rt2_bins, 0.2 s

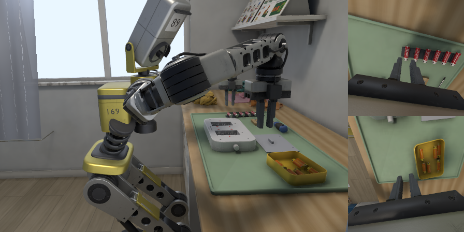R 398 -311 163, 0 0 -100, 99 13 0, 17. L 443 299 82, 0 -2 -100, 100 -1 0, 21. Base. Camera 136 -999 383, 1 96 -27, 100 -2 -2

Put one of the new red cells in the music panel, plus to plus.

0 128 128 128 128 128 128 216 128 129 119 130 128 140 207 128 128 128
